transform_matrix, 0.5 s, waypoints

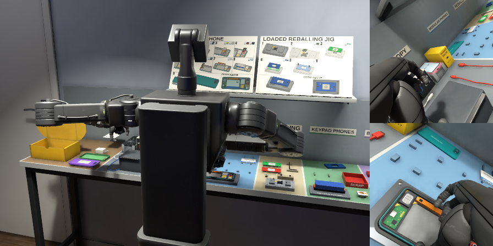R 416 -17 40, -11 23 -97, 99 -2 -12, 38, tips 13 4 96, 12 74 97, 6 36 62, -8 34 56, -18 33 50. L 385 419 172, 15 -30 -94, -81 51 -29, 39, tips 12 -4 96, 12 -74 97, 5 -36 62, -8 -33 55, -18 -33 49. Base. Camera -1007 -287 667, 93 26 -26, 27 -96 0
right matrix: 0.047 0.993 -0.108 0.416 0.974 -0.021 0.228 -0.017 0.224 -0.116 -0.968 0.040; gripper: 0.038; thumb: 0.013 0.004 0.096; index: 0.012 0.074 0.097; middle: 0.006 0.036 0.062; ring: -0.008 0.034 0.056; little: -0.018 0.033 0.050
left matrix: -0.564 -0.812 0.148 0.385 -0.808 0.506 -0.300 0.419 0.169 -0.289 -0.942 0.172; gripper: 0.039; thumb: 0.012 -0.004 0.096; index: 0.012 -0.074 0.097; middle: 0.005 -0.036 0.062; ring: -0.008 -0.033 0.055; little: -0.018 -0.033 0.049
base: 0.000 0.000 0.000

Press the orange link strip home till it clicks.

right matrix: 0.043 0.994 -0.104 0.415 0.974 -0.018 0.228 -0.021 0.224 -0.111 -0.968 0.038; thumb: 0.013 0.004 0.097; index: 0.013 0.075 0.098; ring: -0.009 0.034 0.054
left matrix: -0.564 -0.812 0.148 0.385 -0.808 0.507 -0.299 0.418 0.168 -0.289 -0.943 0.173; thumb: 0.013 -0.004 0.096; index: 0.013 -0.075 0.097; ring: -0.008 -0.034 0.055
base: 0.000 -0.001 0.000
